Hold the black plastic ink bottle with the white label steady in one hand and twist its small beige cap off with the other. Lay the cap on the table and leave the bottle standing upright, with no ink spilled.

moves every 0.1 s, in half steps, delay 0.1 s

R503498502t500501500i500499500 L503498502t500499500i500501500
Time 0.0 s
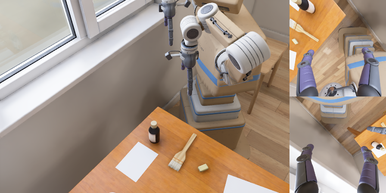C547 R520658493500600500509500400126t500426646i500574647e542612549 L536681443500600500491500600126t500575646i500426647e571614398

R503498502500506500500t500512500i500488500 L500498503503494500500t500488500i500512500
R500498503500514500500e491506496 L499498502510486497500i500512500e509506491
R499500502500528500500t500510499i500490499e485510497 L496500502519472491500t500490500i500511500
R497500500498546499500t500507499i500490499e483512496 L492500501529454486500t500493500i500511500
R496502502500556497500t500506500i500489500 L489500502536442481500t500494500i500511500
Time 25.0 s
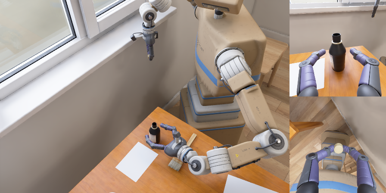C547 R499699505500600500481500598017t500485644i500518645e525620557 L503717405434516574575501567066t500541646i500458647e604699377

Lt500505500i500496500
L507490497t500507500i500494500
L513480489t500504500i500496500
L522464479t500504500i500496500
L530446472i500497500
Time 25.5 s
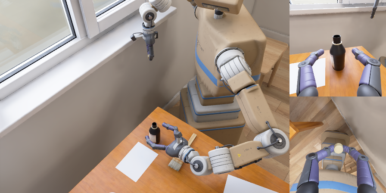C547 R499699505500600500481500598017t500485644i500518645e525620557 L506714402434516574575501567077t500547646i500454647e605698377

L534424470
L529410476502500501500
L518404503503500502500
L503408534505502503500t500494500i500504500e496502499
L492430563508508506500
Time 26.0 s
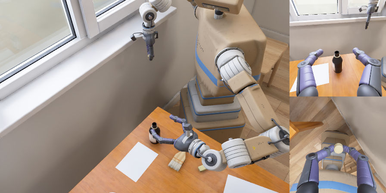C547 R499699505500600500481500598017t500485644i500518645e525620557 L511692400434514574574500567079t500548646i500452647e607695376

L486452586510516510500t500491500i500509500
L485472597510524510500t500491500i500512500
L485486600508530506500t500496500i500505500
L488498604505532503500t500496500i500505500
L489504605502534501500t500491498i500514497
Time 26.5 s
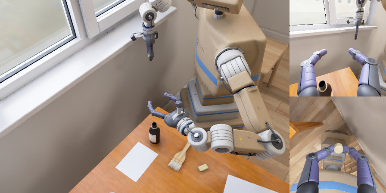C547 R499699505500600500481500598017t500485644i500518645e525620557 L507685425451505587587500549058t500538646i500463647e598698375

L493508603497534500500t500497500i500503500e444452475
Rt500535478i500447456 L495512604494532498500
L497512584492522497500
L499510563492514497500i500498500e458448487
L500510552494510498500e461484497
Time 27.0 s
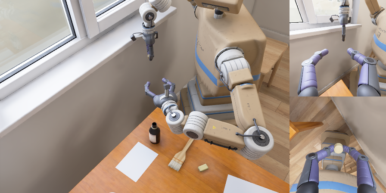C547 R499699505500600500481500598017t500485644i500518645e525620557 L506688449474511596597500526052t500534646i500466647e584683369

L499510550494510498500e451528507
L496512571491510499500e433560519
L496516593488508499500e418568530
L494516601488504499500
L492518605491500499500
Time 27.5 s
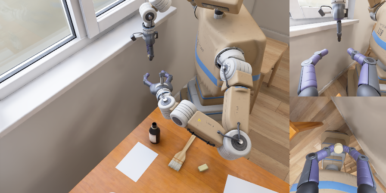C547 R499699505500600500481500598017t500485644i500518645e525620557 L505693469482518597598500519052t500534646i500466647e566696375

L490518603494498498500
L489518602
L486516596497500500500
L486514586t500497500i500504500
L488512572t500490498i500514497
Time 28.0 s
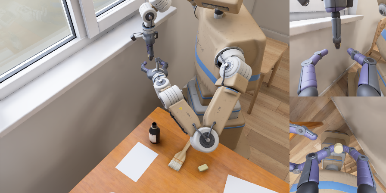C547 R499699505500600500481500598017t500485644i500518645e525620557 L501698495482521596598500518051t500534646i500466647e546707390

L491510557t500496500i500503500
L494506540t500494499i500508499
L494502525t500501500i500498501
L498500513t500501500i500499501
hold
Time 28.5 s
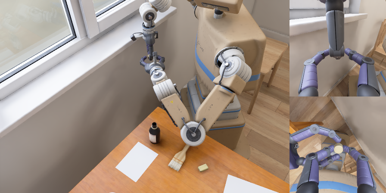C547 R499699505500600500481500598017t500485644i500518645e525620557 L499700504482521596598500519038t500528645i500473646e540710398

hold
hold
Lt500496500i500505500
hold
Lt500496500i500505500
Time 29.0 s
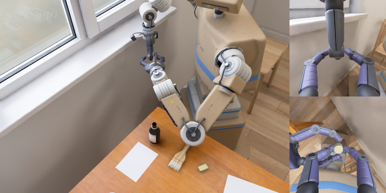C547 R499699505500600500481500598017t500485644i500518645e525620557 L499700504482521596598500519033t500526646i500476647e540710398

Lt500496500i500505500
Lt500496500i500505500
Lt500496500i500505500
Lt500496501i500505500
Lt500496501i500501500
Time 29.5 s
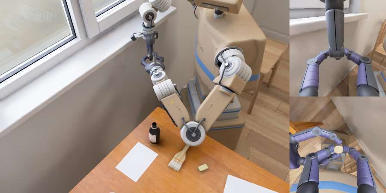C547 R499699505500600500481500598017t500485644i500518645e525620557 L499700504481521596598500519022t500520646i500481647e540710398

Lt500499500i500504499
Lt500494497i500512496
Lt500490495i500519492
Lt500488495i500520491
Lt500487495i500520491
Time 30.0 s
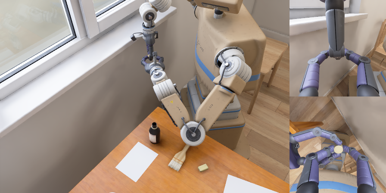C547 R499699505500600500481500598017t500485644i500518645e525620557 L499700504482521596598500519019t500518645i500483646e540710398

Li500520492
hold
hold
Rt500521490i500465480
Rt500502499i500496499
